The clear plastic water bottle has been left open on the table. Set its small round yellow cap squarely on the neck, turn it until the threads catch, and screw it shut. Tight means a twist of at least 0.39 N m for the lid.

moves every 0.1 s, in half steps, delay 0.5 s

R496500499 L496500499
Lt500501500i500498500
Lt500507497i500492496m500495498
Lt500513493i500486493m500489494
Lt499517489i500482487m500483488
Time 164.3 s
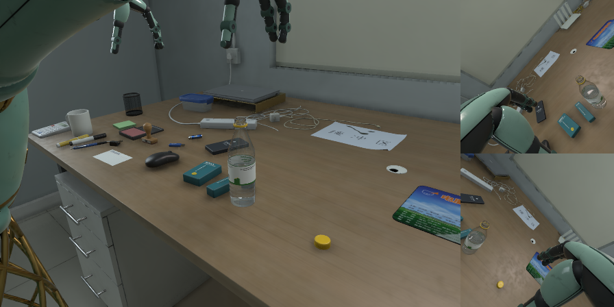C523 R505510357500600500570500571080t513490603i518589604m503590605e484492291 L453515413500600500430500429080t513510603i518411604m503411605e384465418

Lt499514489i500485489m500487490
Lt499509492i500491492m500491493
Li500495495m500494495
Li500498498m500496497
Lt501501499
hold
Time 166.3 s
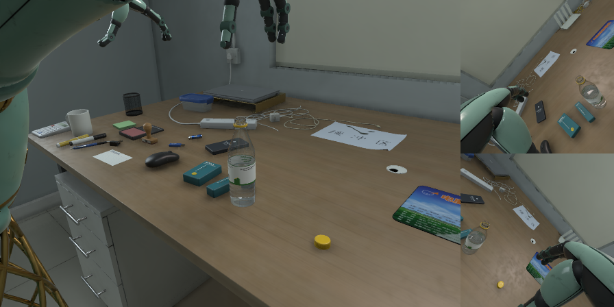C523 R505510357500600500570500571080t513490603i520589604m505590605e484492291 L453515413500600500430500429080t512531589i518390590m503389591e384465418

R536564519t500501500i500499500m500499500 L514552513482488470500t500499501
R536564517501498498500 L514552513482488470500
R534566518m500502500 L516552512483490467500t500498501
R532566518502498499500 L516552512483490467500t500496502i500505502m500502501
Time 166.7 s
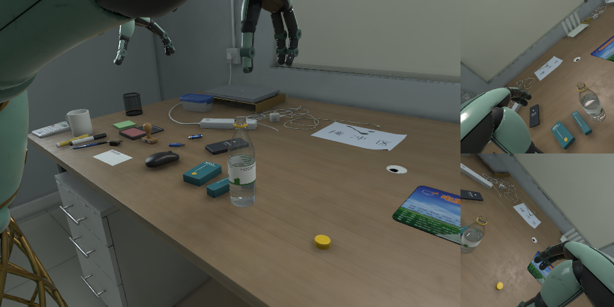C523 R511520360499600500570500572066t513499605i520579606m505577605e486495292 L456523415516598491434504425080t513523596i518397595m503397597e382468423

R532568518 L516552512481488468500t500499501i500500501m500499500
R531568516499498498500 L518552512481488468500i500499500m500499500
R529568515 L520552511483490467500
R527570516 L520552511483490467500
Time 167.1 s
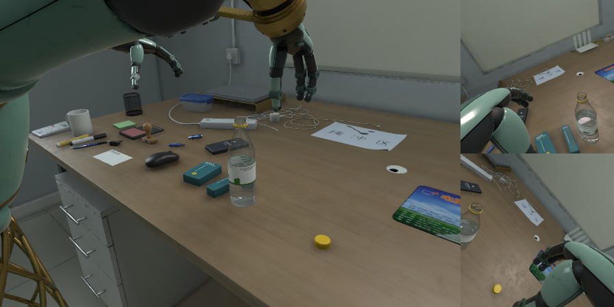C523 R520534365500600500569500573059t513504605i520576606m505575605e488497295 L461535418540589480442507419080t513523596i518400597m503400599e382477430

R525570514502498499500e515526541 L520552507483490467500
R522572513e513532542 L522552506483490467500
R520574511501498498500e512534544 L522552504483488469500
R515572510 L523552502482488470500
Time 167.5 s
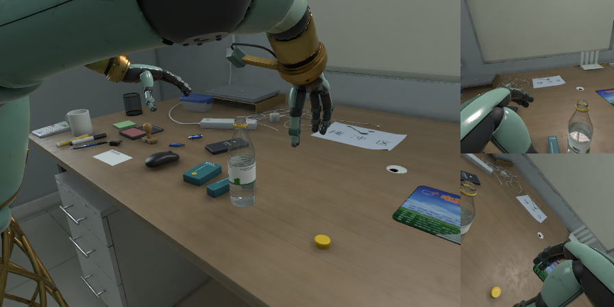C523 R527548368499600500568501573061t513503605i520577605m505576605e491499301 L465545420559576473450508414080t513521597i518401599m503400599e384495439

R513574509 L525552500481490468500
R510574506 L525550500483490469500
R503562503 L522542498487492475500e519568462
R499548502 L519532495488494480500
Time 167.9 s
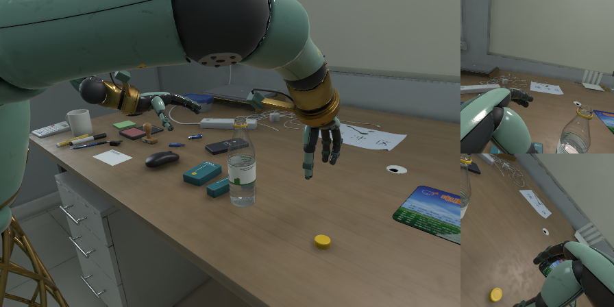C523 R535566372499600500567501575061t513503605i520577605m505576605e494503309 L472558423580552469460507408080t513521597i518400598m503399599e385515440

R496532501 L515524494493496489500
R494520500 L513518494
L507510496
R494500500
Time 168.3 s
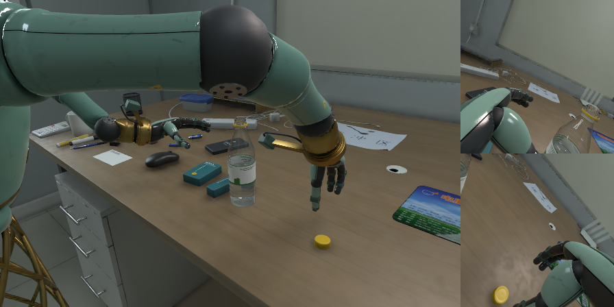C523 R539583374500600500566500575061t513503605i520577605m505576605e495512317 L479569423592527471469502405080t513521597i518400598m503399599e389533434

hold
R491498498
hold
hold
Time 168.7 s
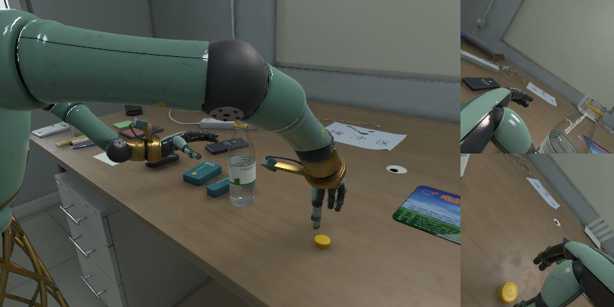C523 R540592375500600500566500575061t513503605i520577605m505576605e495517321 L483574422595517473472500404080t513521597i518400598m503399599e392541429

hold
hold
L496498499
L494498500
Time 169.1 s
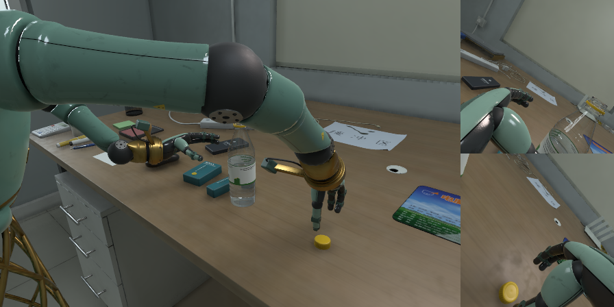C523 R540592375500600500566500575061t513503605i520577605m505576605e495518322 L484575422595517473472500404080t513521597i518400598m503399599e393541428

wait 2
R494500500t500501500m500499500 L499500498t500499500i500502501m500502501
R494510500t500503500i500499500 L517502493t500497501
R492520500t500511500i500495500m500495499 L537506490t500490504i500508503m500505501
R491528498t500503500i500499500m500498500 L550510487t500497502i500501501m500501501
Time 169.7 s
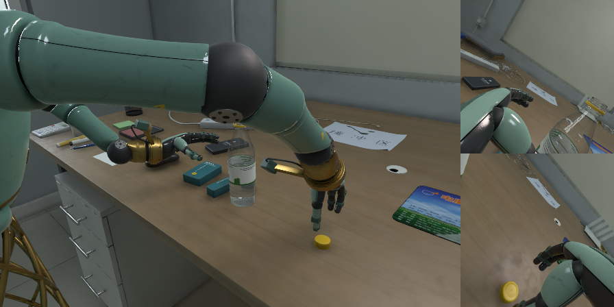C523 R540592375500600500566500575061t513503605i520577605m505576605e495518321 L483575422595517473472500404080t513521597i518400598m503399599e393541428

R493532498t500498500i500499500m501500500 L555512483t500492503i500506502m500504501
R494532500500500500500m500502501 L555510483t501484505i500511504m500506502
R492530500m500501500 L552510484t500503499i500499500m500501500
R491524498 L544508486t500508497i500494498m500497499
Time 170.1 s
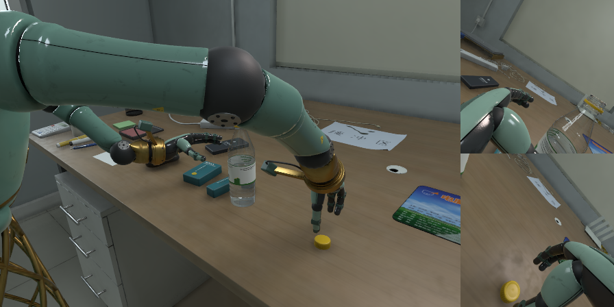C523 R540594375500600500566500575059t513504605i520576605m505575605e495519322 L486575421595517473472500404080t513520598i518402599m503401600e394541427

R491518498 L532506489
R491512498 L521502492
R491506498 L511498493t500502499m500499500
L501496496
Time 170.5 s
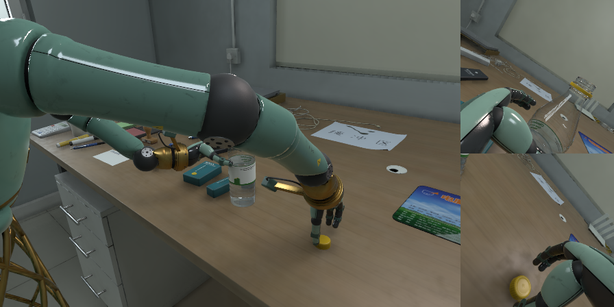C523 R540601375500600500566500575056t513506605i520574606m506574605e493525325 L498578418595517472472500404080t513510602i518409602m503405601e405543417

Lt500501500
hold
hold
hold
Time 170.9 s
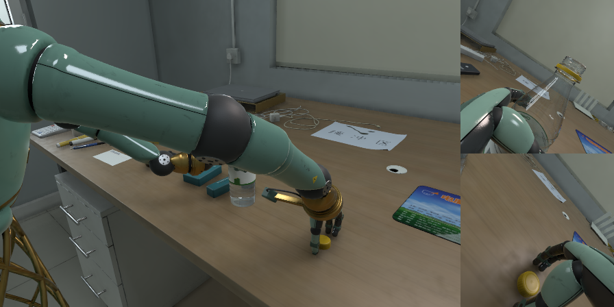C523 R540606375500600500566500575057t513504605i520574605m505574605e491530327 L508580416595517472472500404080t513518599i518403600m503403600e414544404

Rt500504500i500497500m500496501 L494496500i500504502m500504502
Rt500512500i500489500m500488501 Li500505503m500505503
Ri500489500m500488500
Rt500511500i500489500m500488500 Li500504503m500504503
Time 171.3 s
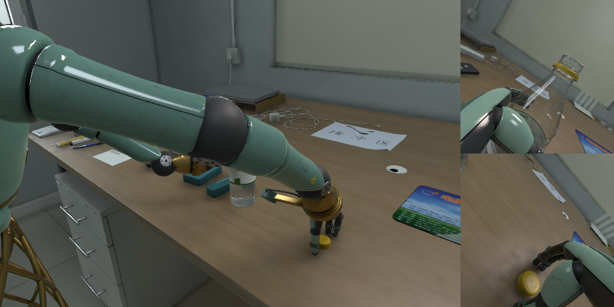C523 R540606375500600500566500575057t513504605i520574605m505575605e491531327 L508580415595517473472500404080t513519599i518403600m503402601e416544400

Rt500510500i500489500m500488500 Lt500499500i500505502m500505502
R491500498t500510500i500494500m500495500 Li500505502m500505501
Rt500504500i500495500m500494500 Lm500505501
Rt501506499i500496499m500497499 Li500500501m500506500
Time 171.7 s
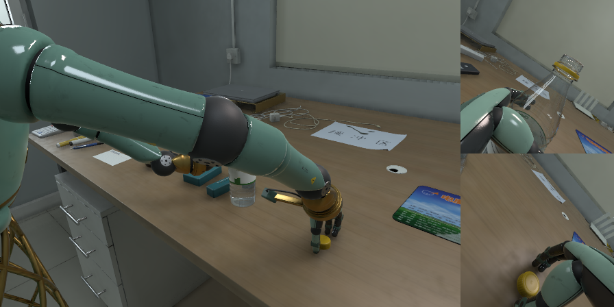C523 R540606375501600501566499575046t513511605i520568606m506570606e491531327 L508580416595517473472500404080t513519599i518407602m503406603e416544400

Rt502520494i499489497m499491497 Li500497499m500506500
Rt503533487i498483494m499486494 Lm500505500
Lm500505500
Ri497483494m500486494 Lm500505500
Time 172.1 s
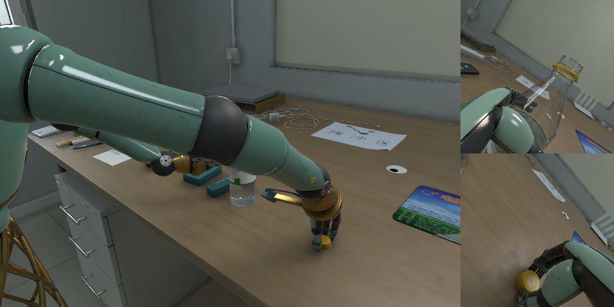C523 R540606374500600500566500575028t512517605i520558606m506558606e491531327 L508580415595517473472500404080t513518599i518411604m503411605e416544400

Rt503528490i497484495 Lm500505500
Rt503525491i498486496m500488495 Lm500505500
Rt503521494i498488497m500490497 Lm500505500
Rt503518495i499489497m500492497 Lm500505500
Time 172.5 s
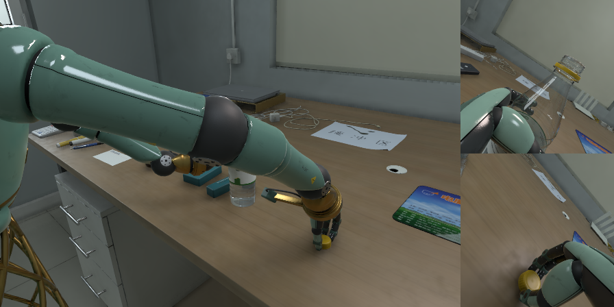C523 R540606374500600500566500575023t513520604i520556605m505556605e491531327 L508580416595517473472500404080t513518599i518411604m504418605e416544400

Rt502515496i498491498m500493498 Lm500505500
Rt502513497i499492498m500494498 Lm500505500
Rt502511497i499493498m500495498 Lm500505500
Lm500505500
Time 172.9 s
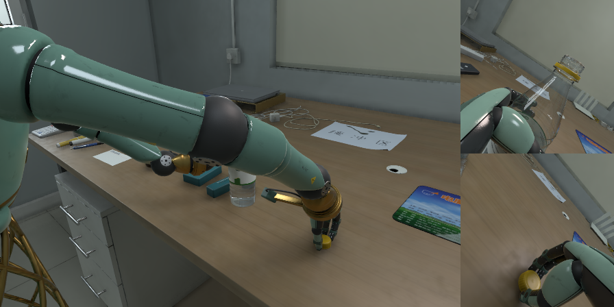C523 R540606375500600500566500575023t512520604i520556605m505556605e491531327 L508580416595517473472500404080t513518599i518411604m504424605e416544400

Rt502515497i498491498m499494498 Lm500505500
Rt502522494i498488497m499491497 Lm500505500
Rt503529490i497485495m499488495 Lm500505500
Lm500505500
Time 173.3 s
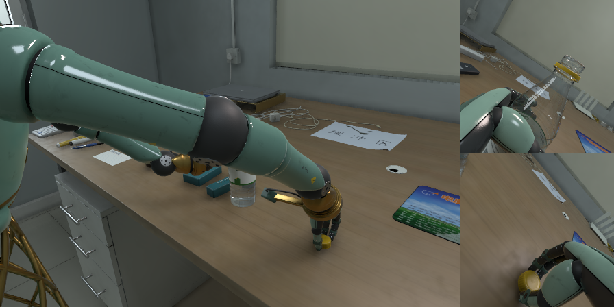C523 R540606374500600500566500575024t512519604i520556605m506556605e491531327 L508580416595517473472500404080t513518599i518410604m504430605e416544400

Rt503526491i498486495 Lm500505500
Rt503524492i498487496m500490496 Lm500505500
Rt503522494i498488497m500491497 Lm500505500
Rt503519495i498489497m500492497 Lt500494503i500505502m500501500
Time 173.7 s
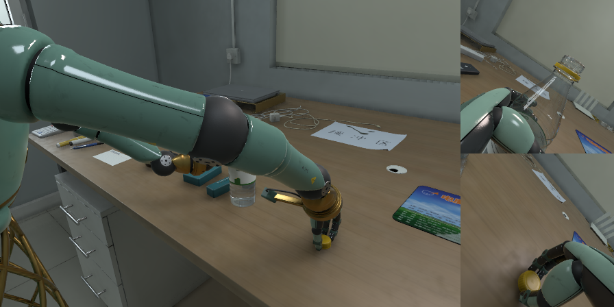C523 R540606374500600500566500575023t512519604i520556605m505555605e491531327 L508580416595517473472500404080t513518599i518410604m504437605e416544400

Rt502517496i498490498m500493498 Lt500479506i500514504m500505498
Rt502514497i499492498m501495498 Lt500466506i499523504m500510496
R491498498498498501500t502512497 Lt501465503i499524503m500513495
R491488498498492501500t502512497i499493498m500496498 Lt501472501i499522500m500518493
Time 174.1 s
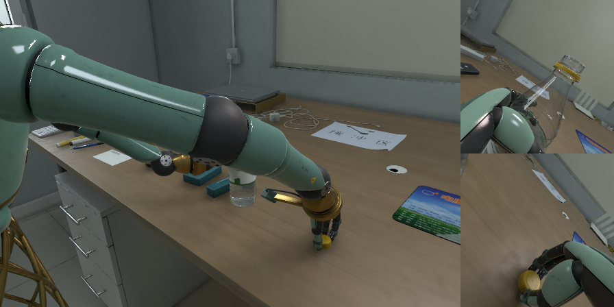C523 R540606375500600500566500575023t512520604i520556605m505555605e491531327 L508580416595517473472500404080t513518599i518410604m504442605e416544400

R491472498500484500500 Lt501468500i500522496m501523491
R487454499500474500500t501516496i498491497m500495498
R482442501500468500500t502522493i498488496m500491497 Li500512497m502522490
R478438504500466500500t502526492i498486496m500490497 L491490498i500506500m503523489
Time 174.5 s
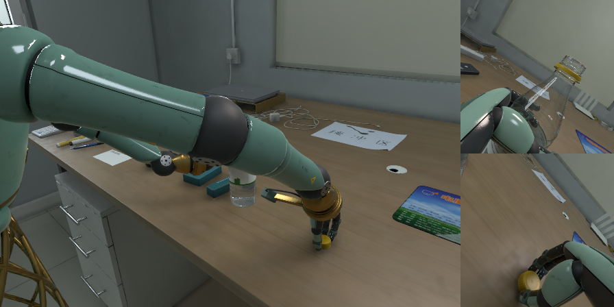C523 R540606375500600500566500575024t513519605i520556606m505556605e491531327 L508580416595517473472500404054t513501604i517423607m504444605e416544400

R475440507500464500500t503527491i498485495m500489496 L489478499
R470442510500464500500 L486470493
R466444511500464500500t503524493i498486496m500490496 L477470483502502499500t500471499i500509499
R463444510501464502500t502521494i498488497m499491497 L462476467501506498500e471504539
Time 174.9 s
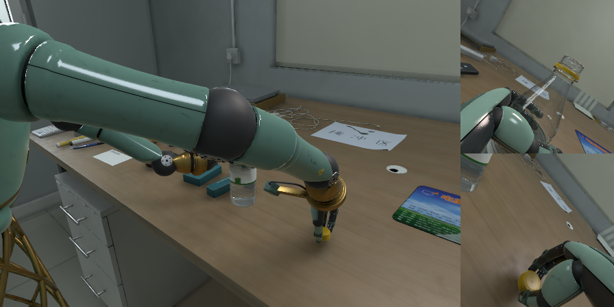C523 R539599374500600500554500584024t513519604i520556605m505556605e492528323 L509580416595517473472500404041t513496606i517437605m501446606e416544400

R462446512501464502500t502518495i498490497m499493497 L452486453499506498500e467512532
R462450514500464500500t502515496i498491497m500494498 L454496452500506500500
R463452516500466500500t501512498i499492498m500496499 L462504458500506500500
R461454517501466502500t501510498i499493498 L474512472
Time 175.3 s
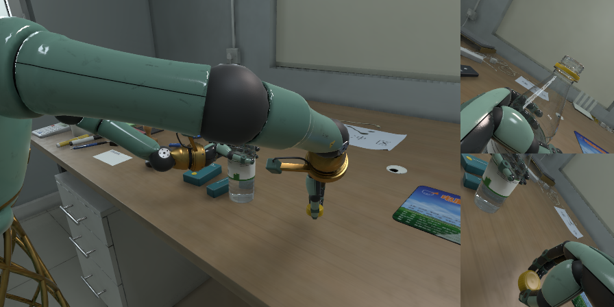C523 R534587376500600499528501596023t513520604i520556605m506556605e494522317 L507576415595518473472500404042t513495606i517435606m502446606e413543408

R462456519501464502500t501513497i499492498 L486518485
R460458521500464500500t501513497 L494518493500502500500
R458458522500466500500t501514497m500495498e500496529 L495518497t499471499i500508500m502523489
R456458522500466500500t502516496i498490497m500494497 L496516499
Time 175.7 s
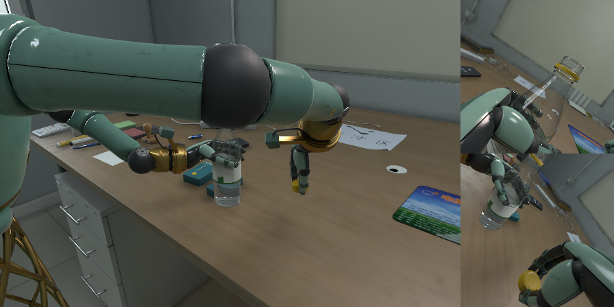C523 R527575380500600500501500600024t513519604i520556606m505556605e495517316 L498574406594518469469500405043t513496606i517436605m502446607e406544416

R456462522500464500500t502517495m500493497 L496512499
R456462522501464502500t502518495
R457466524501464502500t502520495i498489497m500492498
R458468528500464500500t502522493i498487496m500491497
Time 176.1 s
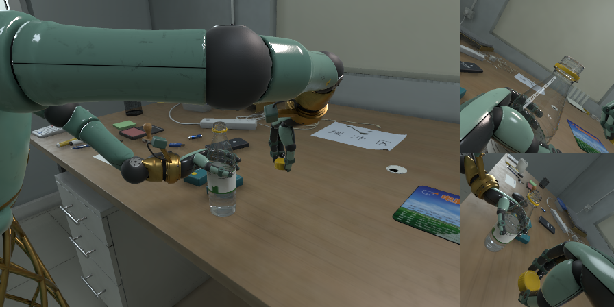C523 R519566384500600500473500596024t513519605i520556606m505556605e495514319 L496578403593517468468500405043t513496606i517436605m502446607e405547415

R458470528500466500500
R456472528500466500500t502521494i498488496 L498506499t499472499m502522490
R453476531500464500500t502520495m500492497
R451482534501464502500t502519495
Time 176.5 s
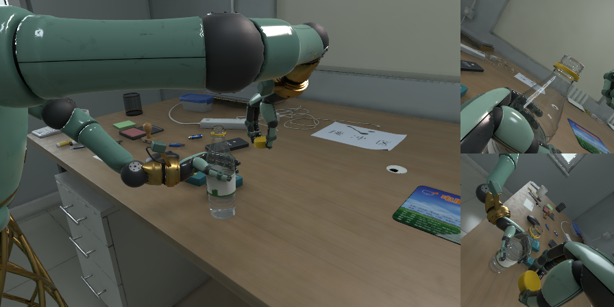C523 R510557389500600500448500585024t513519604i520556605m505556605e495512325 L496580403593517468467501405044t513496606i517435606m503445607e405547413

R453488533501466502500t502517495i499490497m500493497
R460498527500472500500t502516496m500494498 Lt498472499m505521491
R468506521500478500500t502515496i499491498
R477512514500486500500t502516496
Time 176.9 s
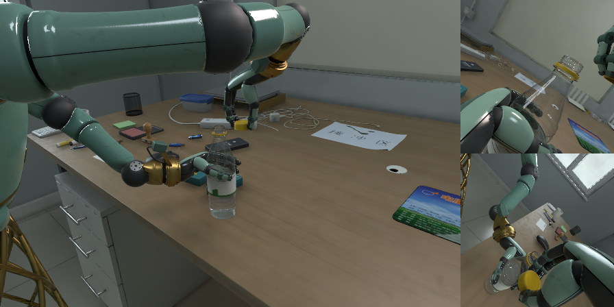C523 R501550396500600500427500568023t513519604i520556605m505556605e493508335 L496580403593517468468501405044t513496606i517435606m501445607e405547413

R484514509500494500500t502517496 Lm505522490
R492510502t502518496i498489497
hold
hold
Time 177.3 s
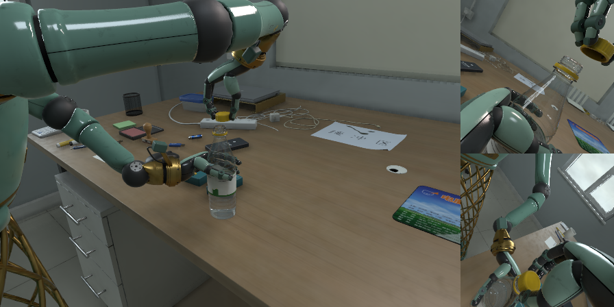C523 R492549403499600499412500548024t513519605i520556605m505555605e488507347 L496580403593517468467502405043t513496606i517435606m499446607e406547413

Rt501516496i498490497
Rt501514497i498491498m500495498
R497500495t501513497
R496500493t501512497i499492498
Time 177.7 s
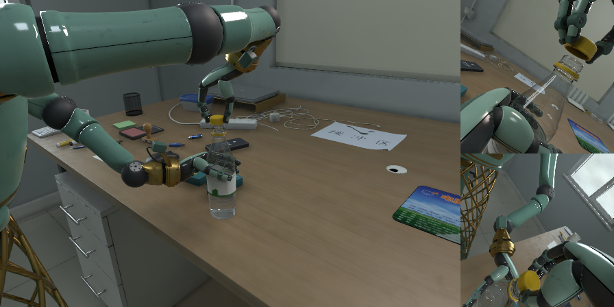C523 R490551405499600499410500544024t513519605i520556606m506556605e486508351 L496580403593517468467501405044t513496606i517435606m502445607e405547413

Rm500496498 Lt497472499m502521491
hold
Rt501514497m500495499
Rt502518495i498489497m500493498
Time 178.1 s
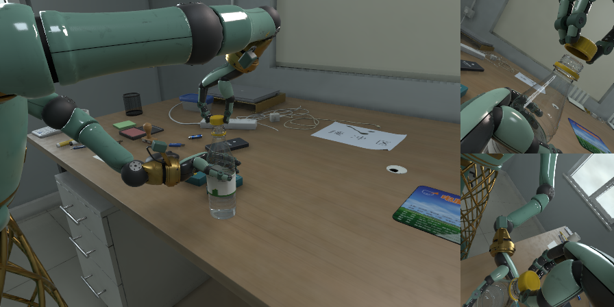C523 R490551405499600499410500544024t513519605i520556606m506556605e486508351 L496580403593518468467500405044t513496606i517435606m503445607e405547413

R498502499t502519495
R500504500501500498500
R500508500t502518495
R499510498t502517496
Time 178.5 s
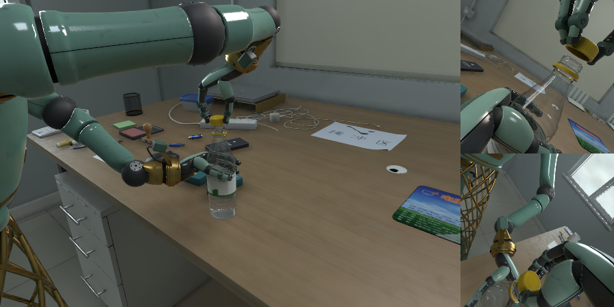C523 R489551405499600499410500544024t513519605i520556606m506556605e486508350 L496580403593517468467501405044t513496606i517435606m500445607e405547413

R497510497
R495508497i499490497
R497508497t502516496m500494498 Lt497471499i500508500m504522491
R497508497
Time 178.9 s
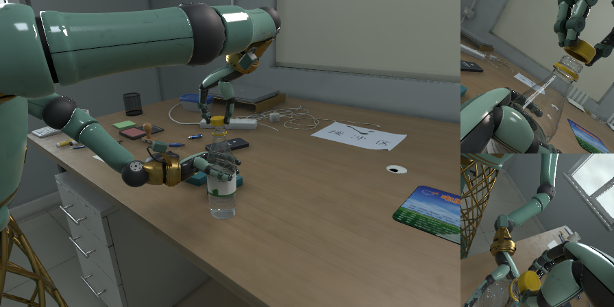C523 R490552405500600500410500544024t513519605i520556606m506556605e486508351 L496580403593517468467501405044t513496606i517435606m500445607e406547413

R498506499t502515496
R498506499 Li499509499m499520492
hold
Rt501517496
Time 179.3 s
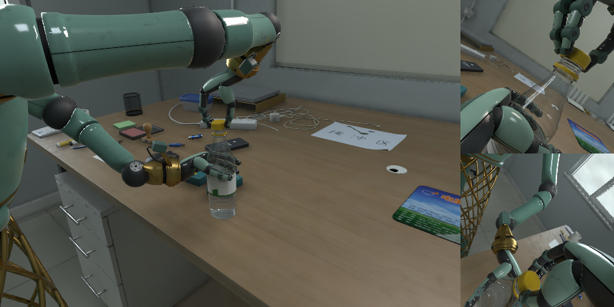C523 R490554405500600500410500544024t513519605i520556606m506556605e486509350 L496580403593517468467501405044t513496606i517434606m500445607e405547413

R499504496t502519495i498489496m499493497
Ri498489497
Li500507500m503521491
R498504499500510500500
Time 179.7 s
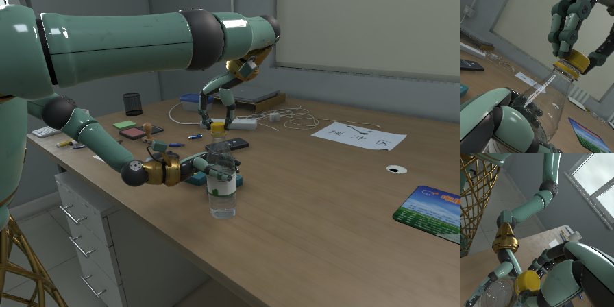C523 R490555405500600500410500544024t513519605i521556606m506556605e486510351 L496580403593518468467500405044t514497606i518434606m505445607e405547413

R499504498500526500500
R501504498499548498500
R501504498499572498500
R501504498500584500500
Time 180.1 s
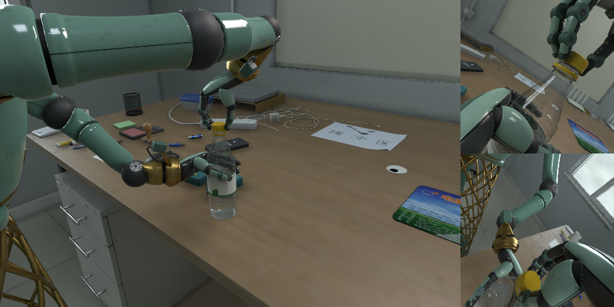C523 R490555405500600500410500544024t513519604i521555605m505555605e486510351 L496580403593517468467501405044t512497606i516435605m501445608e406547413

R499504498500586500500
R499504498500586500500
R499504498501586502500
R499504498501586502500
